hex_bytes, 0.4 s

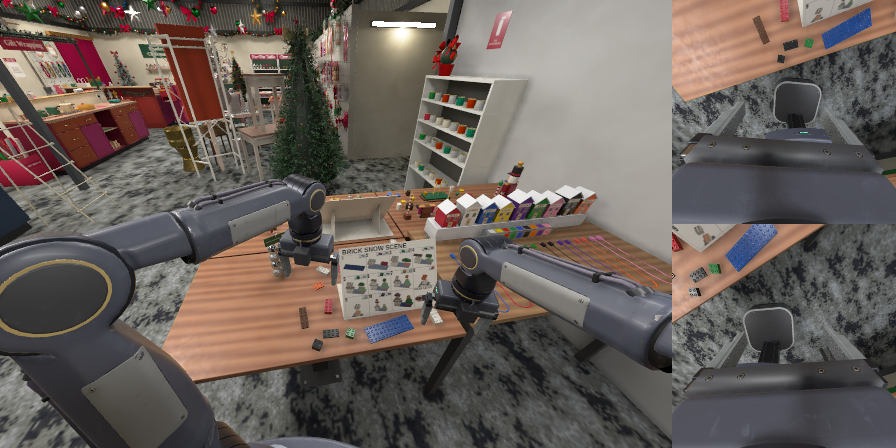R 272 501 298, 0 100 0, 97 0 -23, 110. L -63 424 381, 0 100 0, 97 0 -23, 110. Base. Head 13 35. Camera 866, 0 58 82, 100 0 0

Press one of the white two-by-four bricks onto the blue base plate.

804803802800800800000804803801800800800000CCA480AD8800800
